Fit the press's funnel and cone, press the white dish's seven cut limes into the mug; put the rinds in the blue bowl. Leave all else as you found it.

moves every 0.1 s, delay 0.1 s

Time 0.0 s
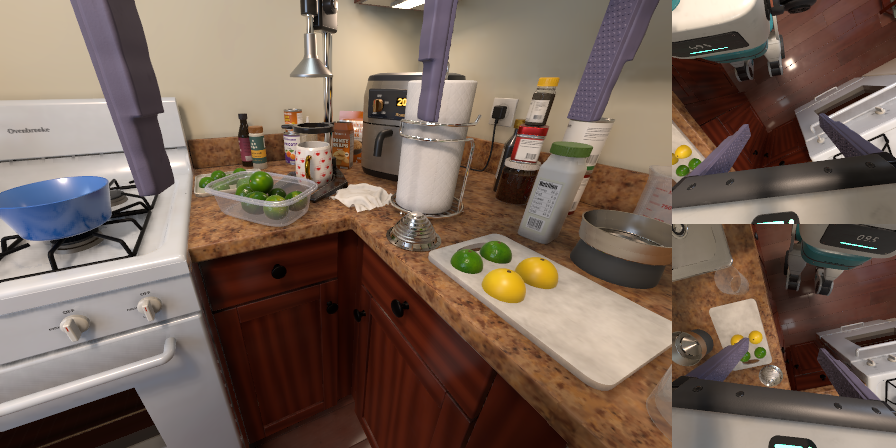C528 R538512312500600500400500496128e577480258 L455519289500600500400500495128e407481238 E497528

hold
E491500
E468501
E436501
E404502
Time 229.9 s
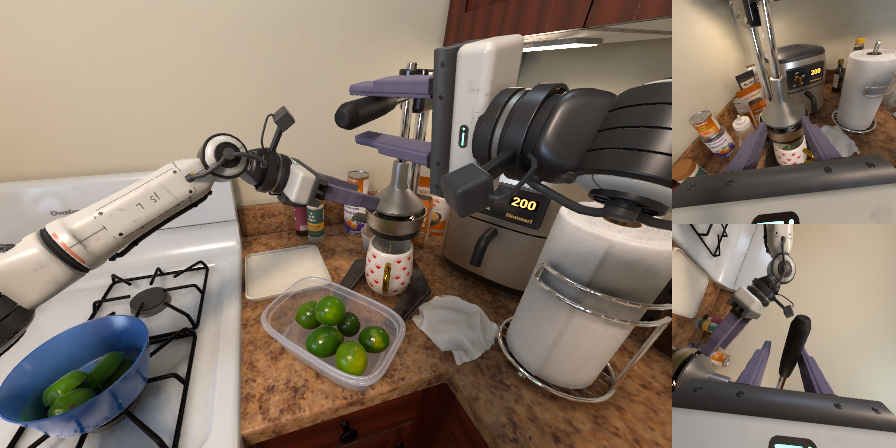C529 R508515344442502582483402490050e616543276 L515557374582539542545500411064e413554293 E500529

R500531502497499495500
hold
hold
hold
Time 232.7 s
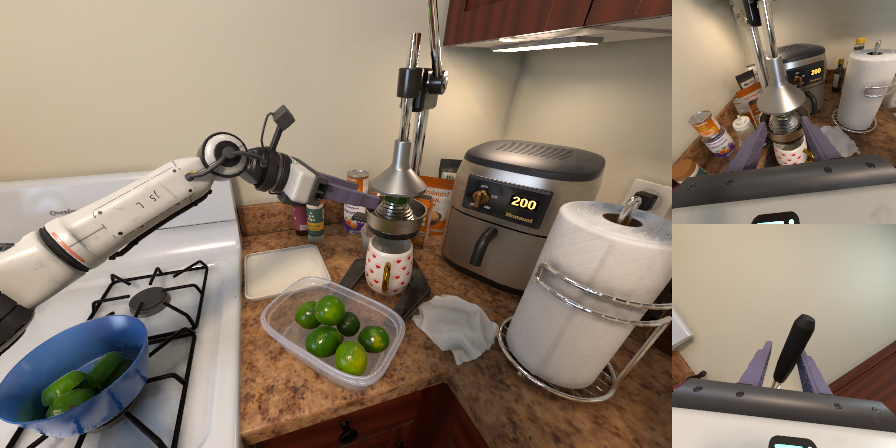C529 R519461364457486589567428521045e594527288 L515557374582539542545500411064e412554293 E500529

R525475537497501519500
R527477540498501518500
R529481542499501518500
R529485542500501518500 L502500501
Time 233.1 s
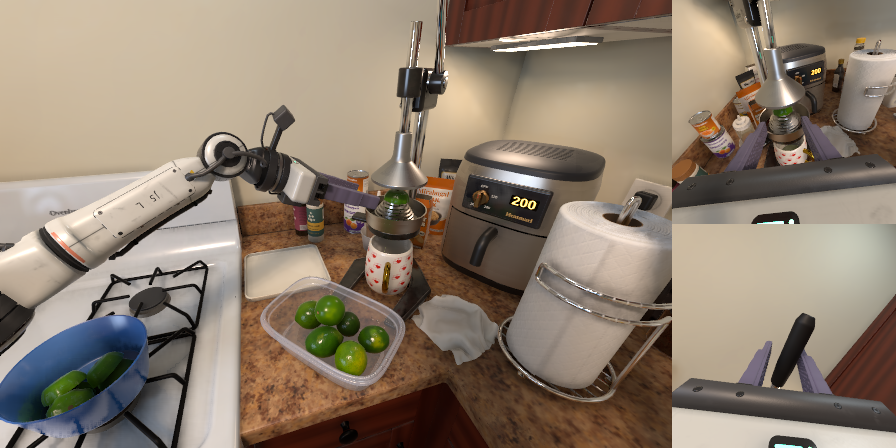C529 R530450380463480591584450523045e588524290 L515557374582539542545500411064e412554292 E500529

R529489542500501517500 L513502507
R529493541500501516500 L525504513
R525497534500500513500 L533506517
R519500525501500510500 L534506518
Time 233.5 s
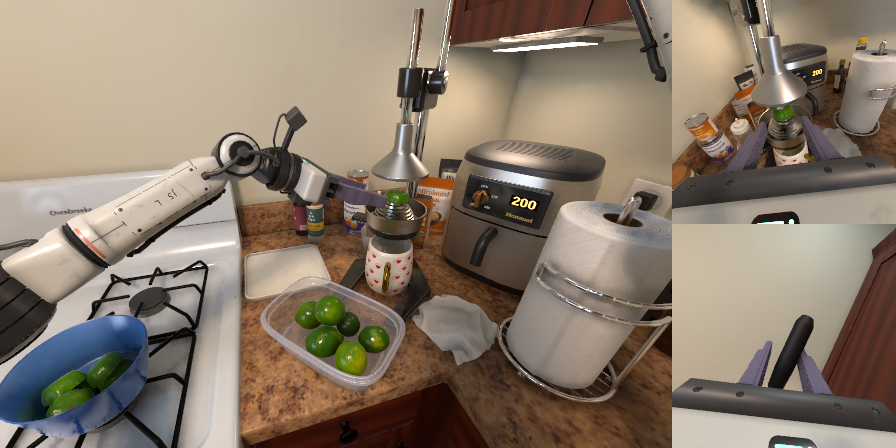C529 R543445398470473591594473523045e580521291 L521558377582539541545500411064e419553295 E500529

R511499513501501506500 L530505515
L522503511
L511502506
hold
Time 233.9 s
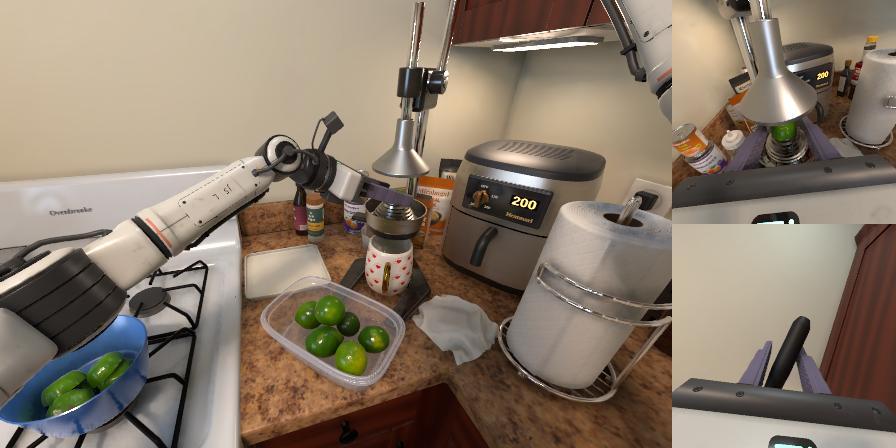C529 R548445405472469591596482523045e577519291 L534560384582539541545500411064e435552298 E500529

hold
hold
L500500500500500500497
hold
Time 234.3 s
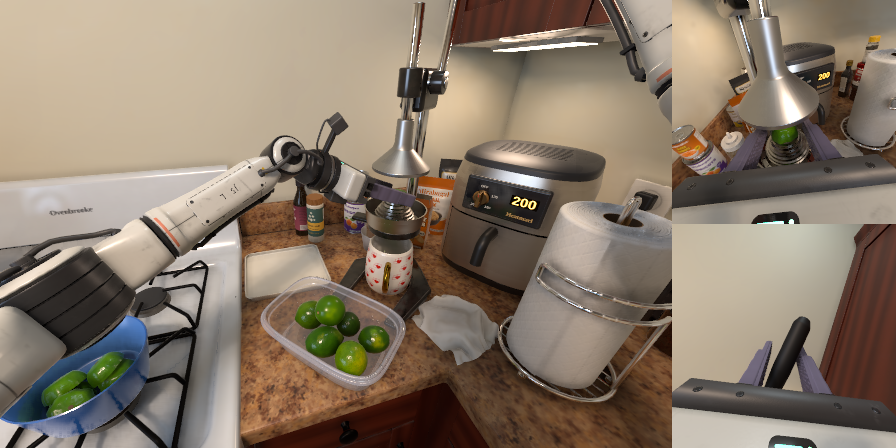C529 R548445405473469591596482522045e576519291 L535560384582539542545500411064e436552298 E500529

hold
hold
hold
L500500500500500500497
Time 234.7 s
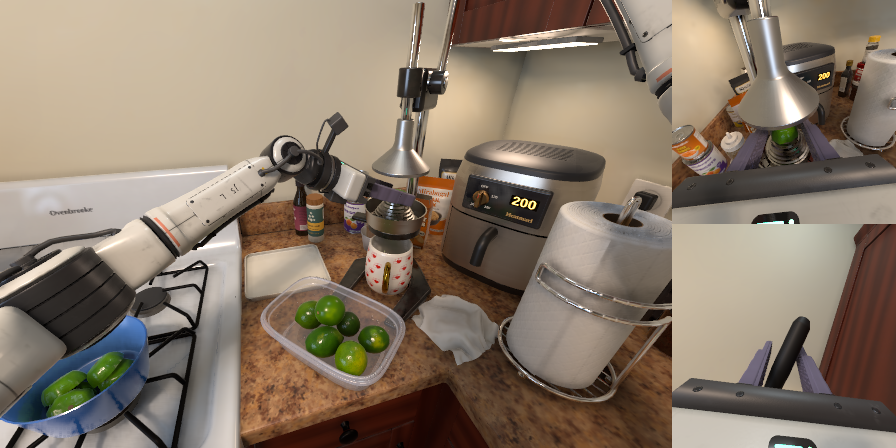C529 R548445405473469591596482522045e576519291 L535560384582539541545500411061e436552298 E500529

hold
L500500500500500500497
hold
L500500500500500500497
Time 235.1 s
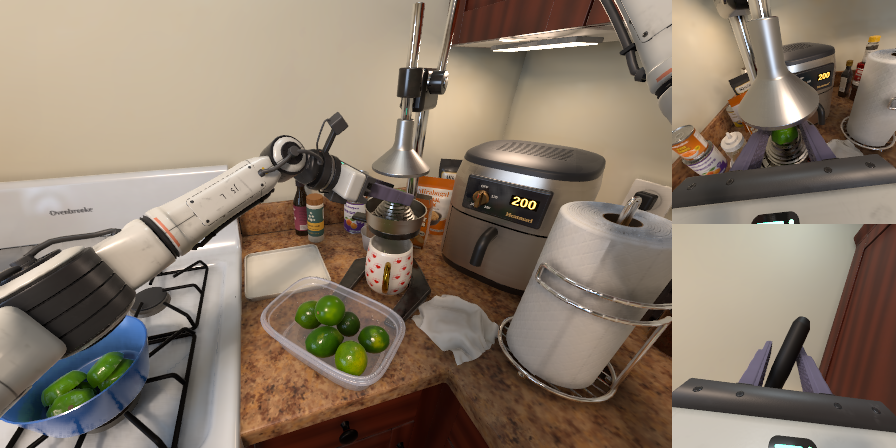C529 R548445405473469591596482522045e576519291 L535560384582539541545500411055e436552298 E500529

hold
L500500500500500500497
hold
L500500500500500500497
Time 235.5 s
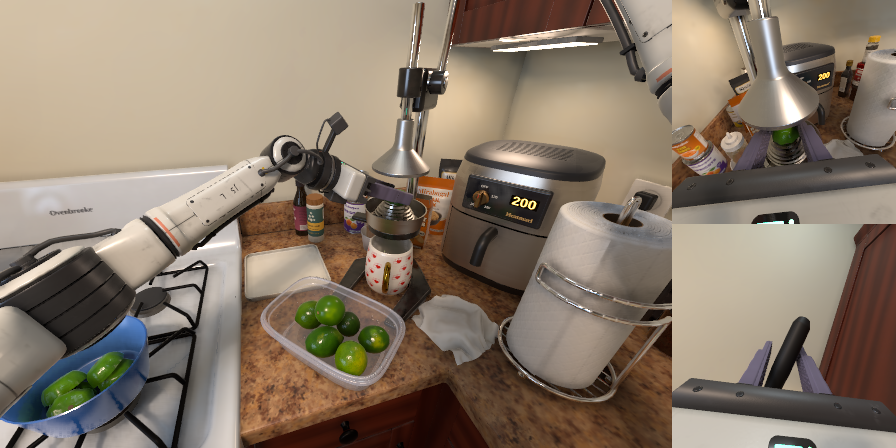C529 R548445405473469591596482522045e576519291 L535560384582539541545500411049e436552298 E500529

hold
L500500500500500500497
hold
hold
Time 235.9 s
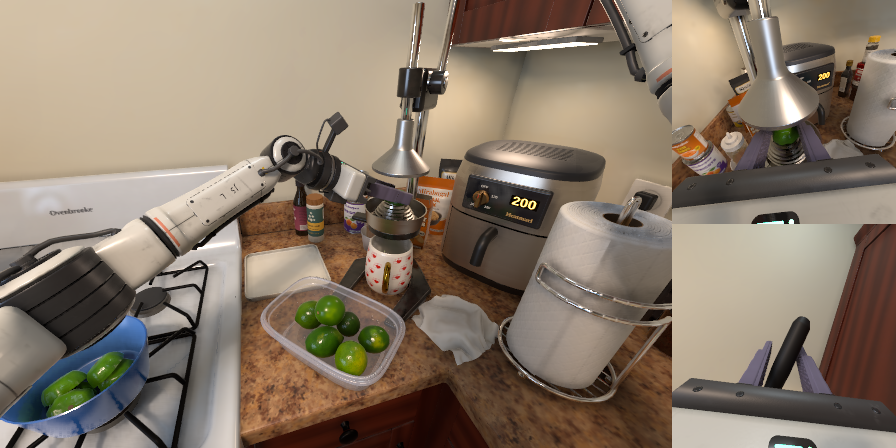C529 R548445405473469591596482522045e576519291 L535560384582539541545500411046e436552298 E500529

L499499499
L490493495
L479487490
R499500500 L467488484
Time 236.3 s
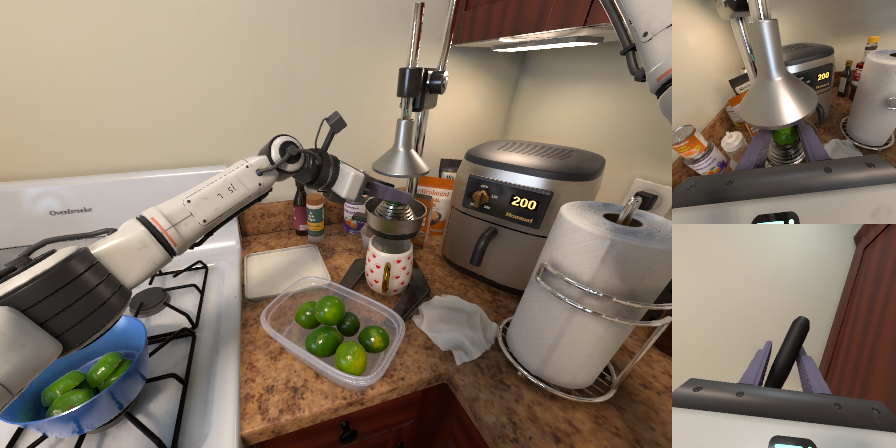C529 R548445405473469591596482522045e576519291 L533559383582539542545500411046e433552297 E500529

L458494479
L454499477499499501500e448500485
L454502476498497502500e449497481
L455505475497496503500e453498478
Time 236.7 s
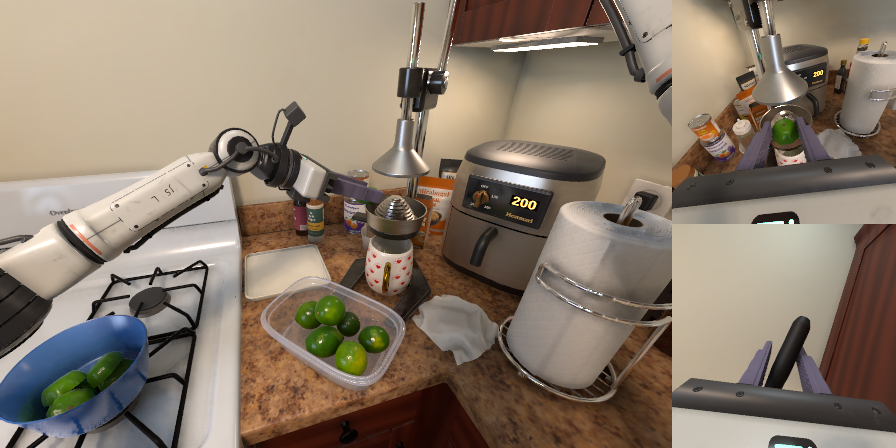C529 R548445405473469591596482522045e576519291 L516556375581540543546500411046e414552293 E500529

L455509474497495503500e457501476
L455512474497495504500e459501473
L456513474497495504500e462500471
L456512474497496503500e464501468
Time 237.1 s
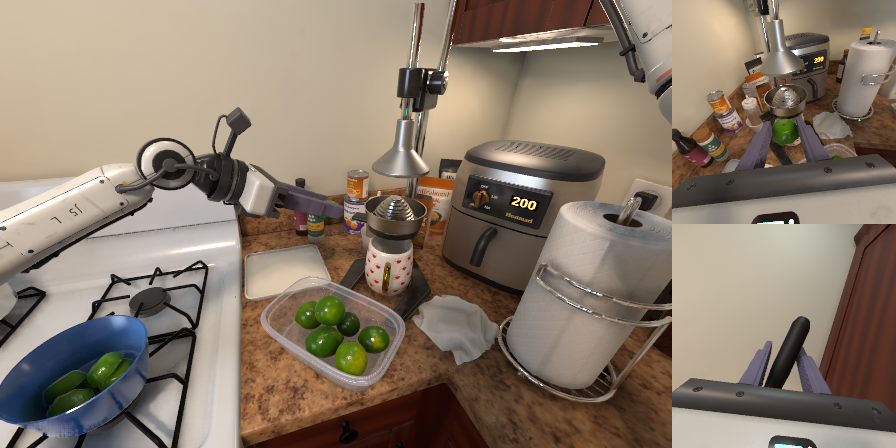C529 R548445405473469591596482522045e576519291 L496559364576545547553499415046e394551282 E500529

L456512473497496503500e466499466
L456512473497496503500
L457512473497496503500
L457511473497496503500
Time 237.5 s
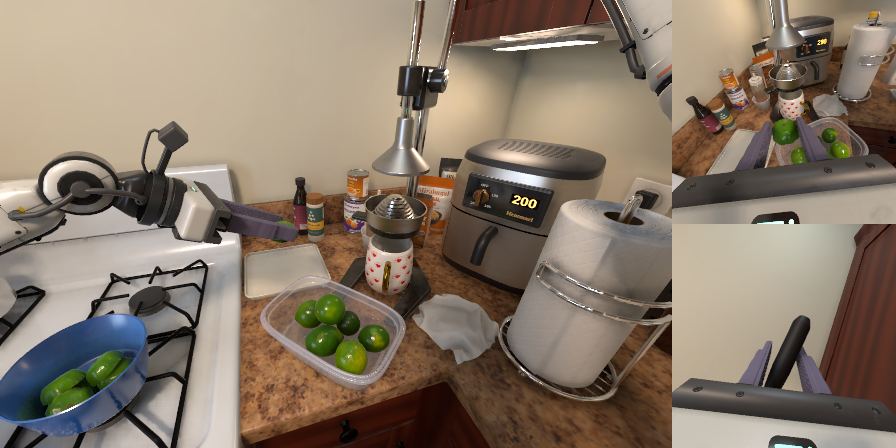C529 R548445405473469591596482522045e576518291 L477564352570550551559499420046e378551267 E500529

L457512472497496503500
L456510473498496502500
L456510473498497502500
L457509473497497503500
